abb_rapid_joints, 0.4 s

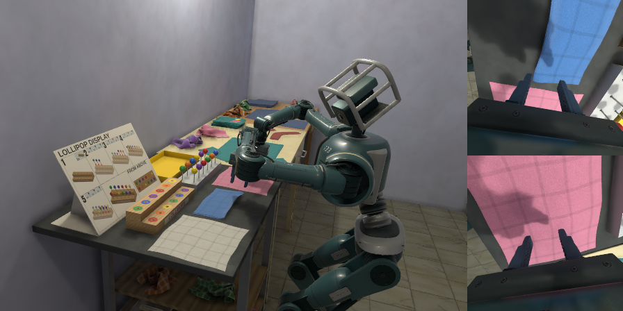R joints 112 43 -107 111 -84 79 -24, 449 -167 61, 15 0 -99, 99 -1 15, 49. L joints 96 21 -88 100 88 -91 -12, 451 31 61, 14 -1 -99, 99 -1 14, 49. Torso joints 243. Base. Camera 96 1386 659, 26 -91 -33, -95 -30 7
T_ROB_R: MoveAbsJ [111.7,43.3,-107.3,111.3,-83.7,79.1,-23.8], vmax, fine, tool0;
T_ROB_R: g_MoveTo 49.3;
T_ROB_L: MoveAbsJ [95.9,21.1,-88.1,99.6,88.5,-91.2,-11.9], vmax, fine, tool0;
T_ROB_L: g_MoveTo 48.6;
Set_torso [242.5];
Set_base [0.0,0.0,0.0];

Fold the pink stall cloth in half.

T_ROB_R: MoveAbsJ [109.7,48.6,-110.4,102.6,-78.7,82.1,-38.8], vmax, fine, tool0;
T_ROB_L: MoveAbsJ [93.5,7.5,-89.1,80.5,93.6,-91.7,-17.3], vmax, fine, tool0;
Set_base [-0.1,-0.2,0.0];
